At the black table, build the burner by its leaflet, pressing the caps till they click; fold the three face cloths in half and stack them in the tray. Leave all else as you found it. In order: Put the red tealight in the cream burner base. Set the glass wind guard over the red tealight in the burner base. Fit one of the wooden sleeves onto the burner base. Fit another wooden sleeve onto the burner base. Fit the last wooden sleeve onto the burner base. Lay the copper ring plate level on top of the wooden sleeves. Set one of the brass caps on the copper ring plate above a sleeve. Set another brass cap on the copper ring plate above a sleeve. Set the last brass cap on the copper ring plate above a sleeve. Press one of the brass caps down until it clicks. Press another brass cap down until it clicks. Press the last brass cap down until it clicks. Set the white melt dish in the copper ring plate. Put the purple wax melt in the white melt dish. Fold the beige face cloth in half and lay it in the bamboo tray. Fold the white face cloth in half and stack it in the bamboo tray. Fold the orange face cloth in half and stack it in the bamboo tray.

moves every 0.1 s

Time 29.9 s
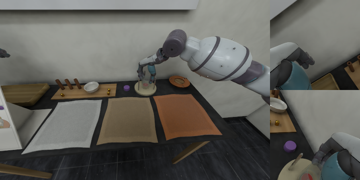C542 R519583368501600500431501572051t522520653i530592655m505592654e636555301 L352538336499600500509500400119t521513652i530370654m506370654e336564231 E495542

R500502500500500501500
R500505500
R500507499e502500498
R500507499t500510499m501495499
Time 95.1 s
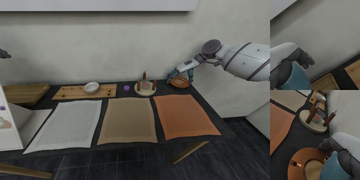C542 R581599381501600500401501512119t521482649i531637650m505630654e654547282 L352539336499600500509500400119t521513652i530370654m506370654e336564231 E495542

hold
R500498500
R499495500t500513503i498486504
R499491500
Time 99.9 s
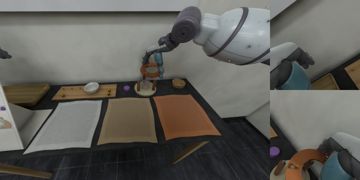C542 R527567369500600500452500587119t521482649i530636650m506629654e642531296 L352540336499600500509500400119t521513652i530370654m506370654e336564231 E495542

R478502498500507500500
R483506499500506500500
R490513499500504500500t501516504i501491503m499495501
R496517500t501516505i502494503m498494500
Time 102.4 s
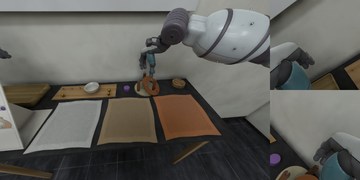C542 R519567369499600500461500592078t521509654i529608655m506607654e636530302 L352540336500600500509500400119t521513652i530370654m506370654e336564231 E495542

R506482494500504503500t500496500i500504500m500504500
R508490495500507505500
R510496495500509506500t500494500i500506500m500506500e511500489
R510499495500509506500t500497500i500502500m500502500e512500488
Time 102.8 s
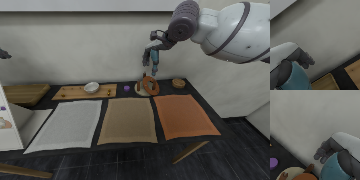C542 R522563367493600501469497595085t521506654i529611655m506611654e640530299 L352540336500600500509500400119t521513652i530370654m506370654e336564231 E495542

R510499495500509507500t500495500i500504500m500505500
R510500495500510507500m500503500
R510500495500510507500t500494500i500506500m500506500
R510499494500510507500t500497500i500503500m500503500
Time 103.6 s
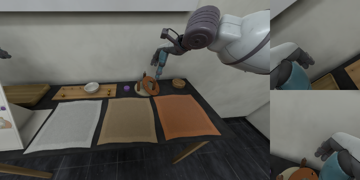C542 R530563362472596507502494600109t521493654i530623655m505623654e649533288 L352540336500600500509500400119t521513652i530370654m506370654e336564231 E495542

R509501495500509507500t500496499i500505500m500505500
R509503495500510507500i500502500e507501489
R507506496500510507500t500494498i500505499m500506500
R506508496500510506500t500498500i500501500m500501500
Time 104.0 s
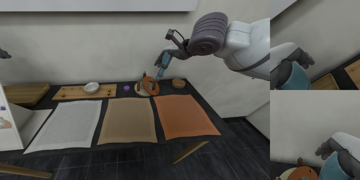C542 R533564360463592511517494598119t521489652i530628654m505628655e653535283 L352540336500600500509500400119t521513652i530370654m506370654e336564231 E495542

R506510497500510506500t500496499i500503499m501503500
R505511498500510507500t500500501i500499500m501500500
R504513497500509507500t500497499i500502499m500503499
R504513497500510507500t500493497i500506497m500506497
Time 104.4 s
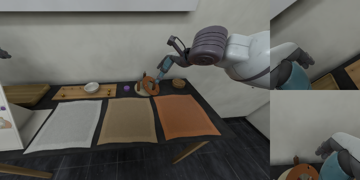C542 R535569359456588518532497595119t521486652i530629654m506630654e655538280 L352540336500600500509500400119t521513652i530370654m506370654e336564231 E495542

R504513497500510507500t500491495i500510495m500509495
R503513498500510506500t500489494i500511494m500511494
R504513498500510506500t500490493i500511493m500511493
R503513498500509507500t499489493i500511492m500511493
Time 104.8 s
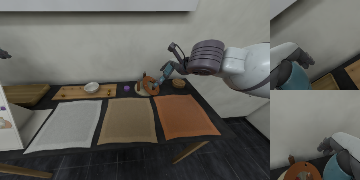C542 R536574359452584524545500590119t521475646i530641647m506641647e657542278 L352540336500600500509500400119t521513652i530370654m506370654e336564231 E495542

R501515499500508506500t500490494i500510492m500509493e500505499
R499516501500507505500e497505503
R494519503500505503500e494508508
R490521505500503502500e492511511
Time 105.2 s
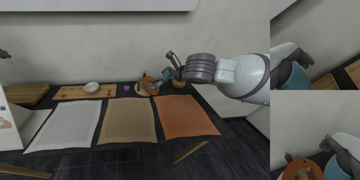C542 R535582359448580530554504584119t521465640i530650639m506650641e656545279 L352540336499600500509500400119t521513652i530370654m506370654e336564231 E495542

R488519507e490509513
R489518506
R491513504
R494508503
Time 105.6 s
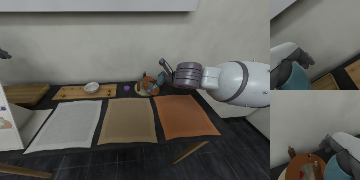C542 R531589362448580530554504584119t521465640i530651639m506650640e652549283 L352540336499600500509500400119t521513652i530370654m506370654e336564231 E495542

R498504502
hold
hold
hold
R498501500t500501500i500499500
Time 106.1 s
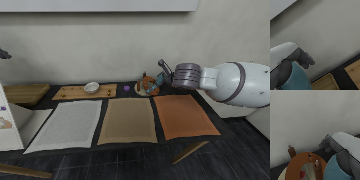C542 R530589362448580530554504584119t521465640i530651639m506650640e652549284 L352540336499600500509500400119t521513652i530370654m506370654e336564231 E495542

R497503501t500504502i500497501m500499500
R496506502t500501500i500499500m500501500
R496507503t500502501i500499501m500499500
R495507503t500504503i500498502m500498501
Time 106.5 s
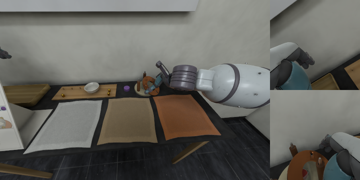C542 R529591363448580530554504584119t521467640i530649640m506650640e651551286 L352540336499600500509500400119t521513652i530370654m506370654e336564231 E495542

R495507503t500506503i500497502
R495507502t500504502
R496506502t500495497i500502499m500501500
R497504501
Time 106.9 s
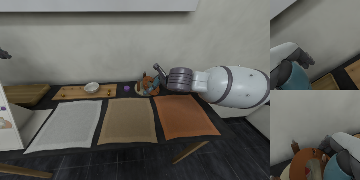C542 R527594364448580530554504584119t521471643i530647641m506649641e649552288 L352540336499600500509500400119t521513652i530370654m506370654e336564231 E495542

R498503501
hold
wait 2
Rt500504502i500498503m500497503
Rt500505503i500496504m500496504
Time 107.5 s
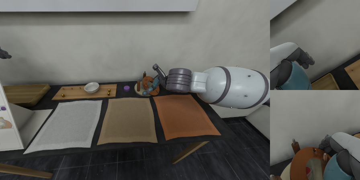C542 R526595364448580530554504584119t521467641i530649641m506649642e648553288 L352540336499600500509500400119t521513652i530370654m506370654e336564231 E495542

Ri500495504m500495504
Ri500493505m500495504
Ri500494504m500495503
Rt500501500i500493504m500495503
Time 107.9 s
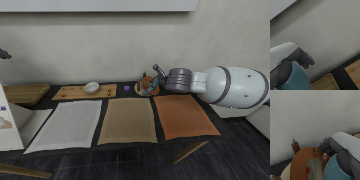C542 R526595364448580530554504584119t521472644i530641647m506642647e648553288 L352540336499600500509500400119t521513652i530370654m506370654e336564231 E495542

Rt500503501i500497501m500495503
Rt500504502i500499500m500495503
Rt500504503m500496503
Rt500504503m500496503
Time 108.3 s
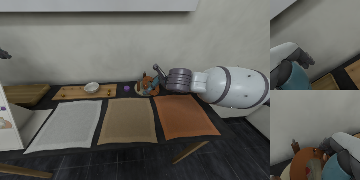C542 R526595364448580530554504584119t521475645i530640647m506637651e648553288 L352540336499600500509500400119t521513652i530370654m506370654e336564231 E495542

Rm500495503
Rt501504502m500500499
Rt501505503
Rt500505503
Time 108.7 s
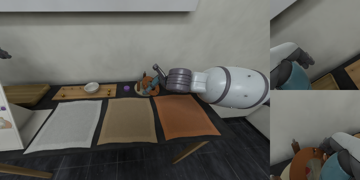C542 R526595364448580530554504584119t521479648i530640647m506635652e648553288 L352540336499600500509500400119t521513652i530370654m506370654e336564231 E495542

Rt500502501
Rt500504500i500497501m500498501
Rt500509501i500493502m500496501
Rt500512503i500491503m500495501
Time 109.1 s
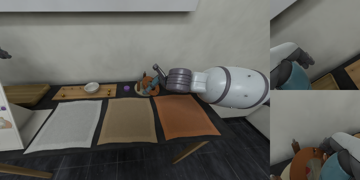C542 R526595364448580530554504584119t522482649i530638648m506635651e648553288 L352540336499600500509500400119t521513652i530370654m506370654e336564231 E495542

hold
hold
Rt500511503
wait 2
R501497500
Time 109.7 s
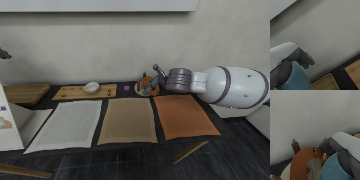C542 R526595364448580530554504584119t522483649i530638648m506634651e648553288 L352540336499600500509500400119t521513652i530370654m506370654e336564231 E495542

R501494499
R501492499e501493500
R501491499
hold
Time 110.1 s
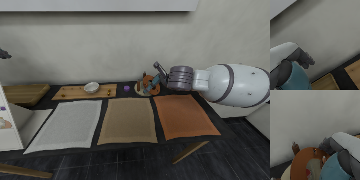C542 R527592364448580530554504584119t521484649i530638648m506634651e649551288 L352540336499600500509500400119t521513652i530370654m506370654e336564231 E495542

R501496499
hold
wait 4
Rt502510503i499493503m500496501
hold
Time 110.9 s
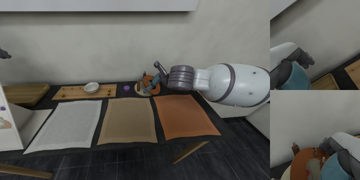C542 R527592364448580530554504584119t521484649i530638648m506634651e649551288 L352540336499600500509500400119t521513652i530370654m506370654e336564231 E495542

hold
hold
hold
hold
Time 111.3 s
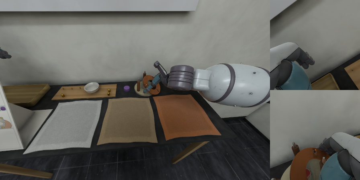C542 R527592364448580530554504584119t521483649i529638648m505634652e649551288 L352540336499600500509500400119t521513652i530370654m506370654e336564231 E495542

hold
hold
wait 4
R504489499499500498500
R508480498498499497500
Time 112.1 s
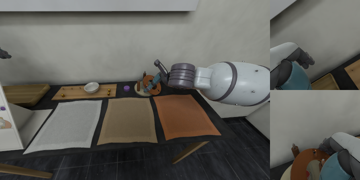C542 R528589364449581529554504584119t522487651i529634650m505633652e649550287 L352540336499600500509500400119t521513652i530370654m506370654e336564231 E495542

R507474498497498494500t501511503i500493503m501495502
R503476498495498490500t499506501
R499477500494497487500i501498501e486478519
R497482502494497488500t499490498i501505499m500502501
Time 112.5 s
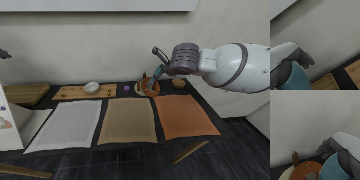C542 R530579363460589522551502586113t522495653i530630652m506629654e647542291 L352540336499600500509500400119t521513652i530370654m506370654e336564231 E495542

Rt500491500i501503501m500498501
R500498500i500501501m500494501
Rt500500501i500495503m500495500
Rt500503502i500492503m500495500
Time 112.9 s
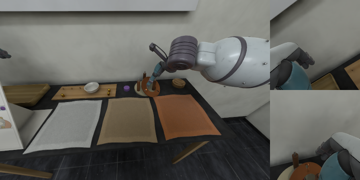C542 R529578363463591519551502586119t521487652i530630654m506625655e644540294 L352539336499600500509500400119t521513652i530370654m506370654e335564231 E495542

Rt500507502i500495502m500495500
Rt500509501m500495500
Ri500496500m500495500
Rt500504500i500496500m500495500
